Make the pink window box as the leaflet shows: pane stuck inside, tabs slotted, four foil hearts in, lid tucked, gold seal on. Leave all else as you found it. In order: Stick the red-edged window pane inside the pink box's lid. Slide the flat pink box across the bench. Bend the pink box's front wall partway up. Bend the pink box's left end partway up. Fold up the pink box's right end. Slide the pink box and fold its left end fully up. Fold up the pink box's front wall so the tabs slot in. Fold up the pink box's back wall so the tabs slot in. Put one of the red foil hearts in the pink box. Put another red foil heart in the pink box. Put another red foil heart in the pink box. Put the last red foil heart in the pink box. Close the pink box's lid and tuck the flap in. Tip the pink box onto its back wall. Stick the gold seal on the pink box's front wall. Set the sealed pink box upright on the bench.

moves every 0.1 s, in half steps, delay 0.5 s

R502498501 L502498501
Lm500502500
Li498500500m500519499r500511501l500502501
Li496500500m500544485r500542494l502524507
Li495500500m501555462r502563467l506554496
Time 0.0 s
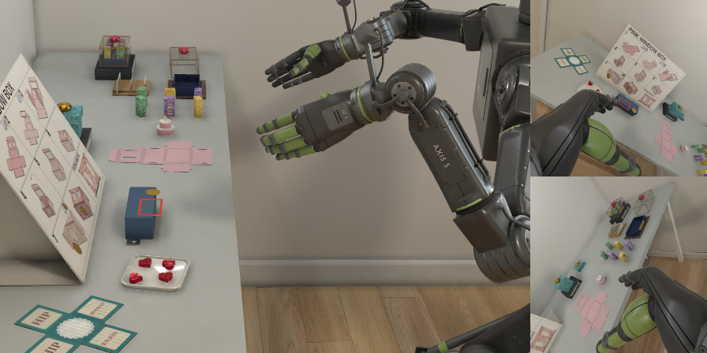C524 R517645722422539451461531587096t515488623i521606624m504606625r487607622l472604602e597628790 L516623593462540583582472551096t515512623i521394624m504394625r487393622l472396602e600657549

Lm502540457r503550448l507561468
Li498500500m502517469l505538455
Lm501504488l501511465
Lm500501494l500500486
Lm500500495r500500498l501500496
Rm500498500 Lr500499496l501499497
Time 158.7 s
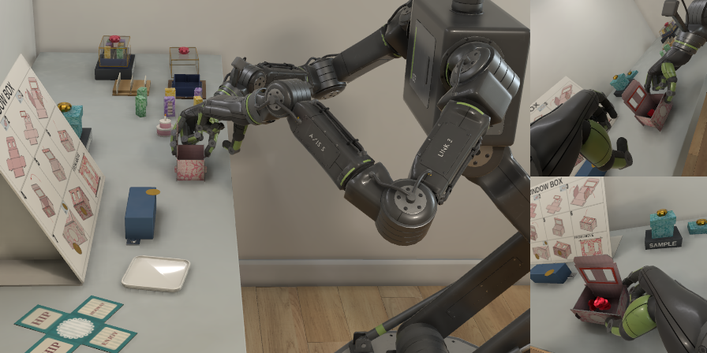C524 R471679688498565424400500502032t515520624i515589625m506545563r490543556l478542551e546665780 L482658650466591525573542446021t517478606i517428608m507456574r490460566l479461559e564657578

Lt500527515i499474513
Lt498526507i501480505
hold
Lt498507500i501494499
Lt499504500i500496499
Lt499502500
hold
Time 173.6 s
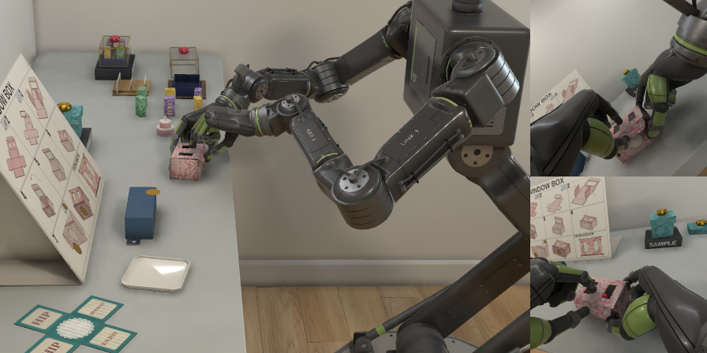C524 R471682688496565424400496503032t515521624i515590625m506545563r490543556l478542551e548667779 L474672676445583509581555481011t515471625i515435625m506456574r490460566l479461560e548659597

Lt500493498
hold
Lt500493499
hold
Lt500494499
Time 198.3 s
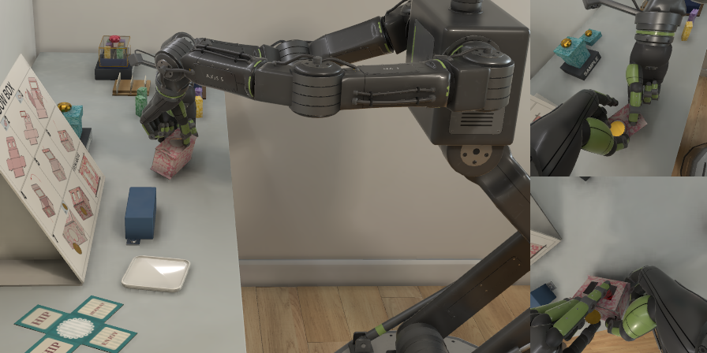C524 R464674686531532411473593524032t514520624i515589625m506545563r490543556l478542551e526647755 L463667677537592513578477442028t515468625i521394624m507456575r490460566l479461560e528617615

L514496491507490522500
L510496495505494515500
hold
hold
L502498501
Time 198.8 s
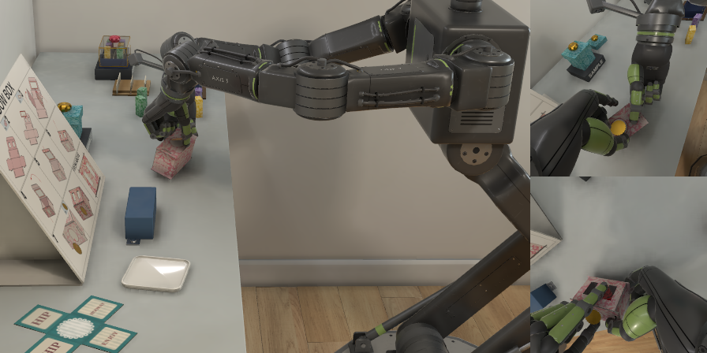C524 R464674686531532411473593524032t514520624i515589625m506545563r490543556l478542551e526647755 L463667676528594518582486444028t515468625i521394624m507456575r490460566l479461560e529616609

hold
hold
hold
L504496501
hold
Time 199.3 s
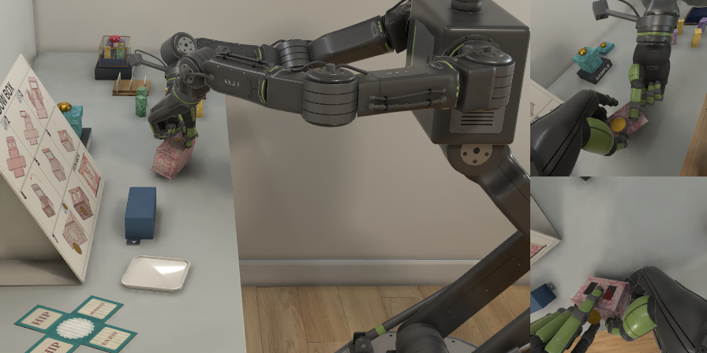C524 R464674686531532411473593524032t514520624i515589625m506545563r490543556l478542551e526647755 L464667675519596521585495447028t515468625i521394624m507456575r490460566l479461560e532616601

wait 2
L508490494502494513500
L515480489505490528500e524476455
Re497498500 L516472488506488535500e528474450
L514472491506488535500e524484460
L504472498508490536500e518496471
L499486502508490536500
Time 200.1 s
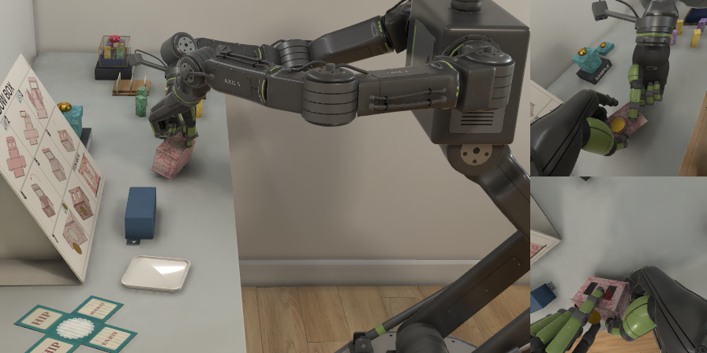C524 R464674686531532411473593524032t514520624i515589625m506545563r490543556l478542551e526647755 L464667675519596521585495447028t515468625i521394624m507456575r490460566l479461560e532616601

L495486506508492536500
Rt502509499 L496494507508492536500
L495498509508494536500
L496502510508494534500
L498502506504496520500
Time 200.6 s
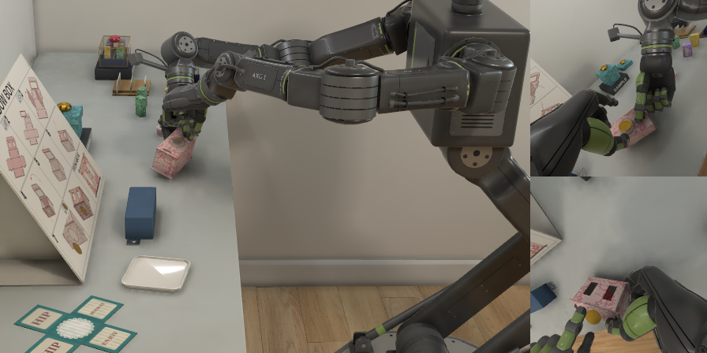C524 R465673686531532411473593524032t514520624i515589625m506545563r490543556l478542551e525647755 L466661673490596526588521456028t515468625i521394624m507456575r490460566l479461560e539611589

hold
hold
hold
L503498500
Lt500510499i494505501
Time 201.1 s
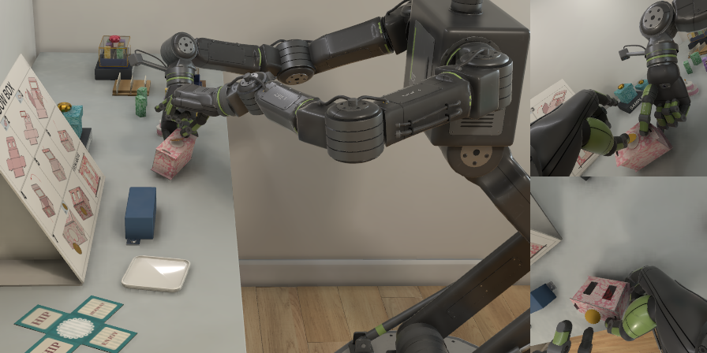C524 R465674686531532411473593524032t515520624i515589625m506545563r490543556l478542551e525647755 L463659675455584530577554466028t515468625i521394624m507456575r490460566l479461560e542627586

L511500496i494511501
L521502492502500501500i496511501
L523504489t500504500i499513500
L522506490i500511500
L519510493503500505500i500511500
L517516496507500514500i500512500
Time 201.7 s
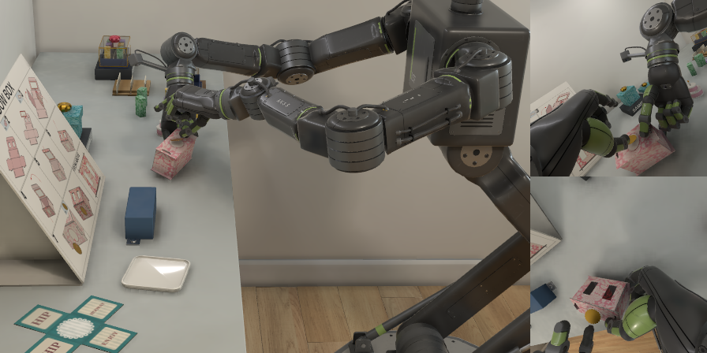C524 R464674686531532411473593524032t515520624i515589625m506545563r490543556l478542551e525647755 L462659675452583530576556467030t515472624i517397625m507456575r490460566l479461560e542629586

L513518498510500516500i500512500
L510518498508500515500i500501500
Rt499509499i501490501 L504514501505500510500t501493499i501504499m500500498r500500498l500500499e511530502
L499510504t501501500i500503500m499500500r500500499l500500499e500512506
Lt500498499i500508499m500500499e498504506
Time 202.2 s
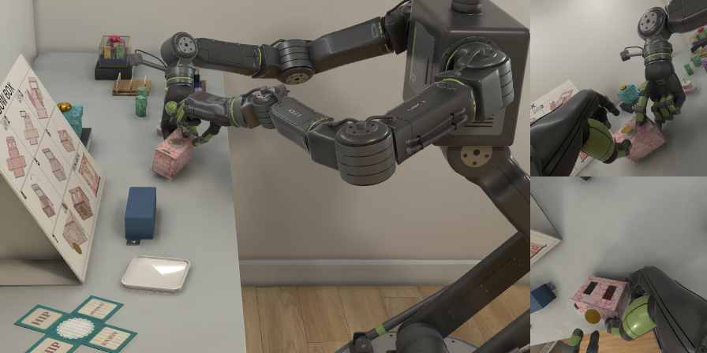C524 R465674686531532411473593524032t515520624i515589625m506545563r490543556l478542551e525647755 L467661672451581532575558467027t515478624i515416626m507456575r490460566l479461560e546633582

Lt500503500i500503500m500500501r500500501l500500501
Rt502510498 Lt500497500i500502500l500500501
Lt500502501i500499501
Lt500497500i500504499m500500499r500500499l500500499
Lt500502501i499500500m499500500r499500500l501500500
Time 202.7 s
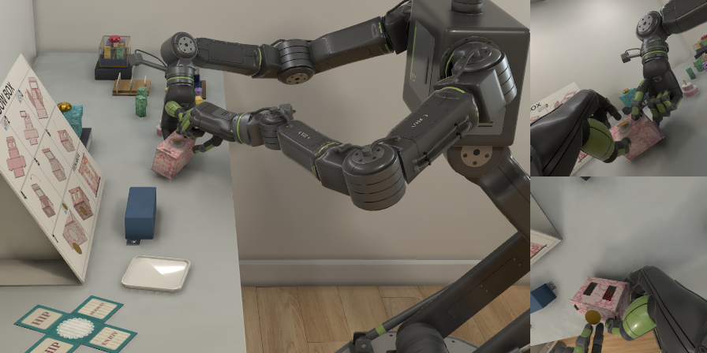C524 R464674686531532411473593524032t514520624i515589626m506545563r490543556l478542551e525647755 L468666672443574536568567471020t515476624i516427625m506456574r490460565l479461559e551643581

Lr500500501
L502498501m500500501r500500501
Lt500501500i500499500
L500498503
hold
L502498501
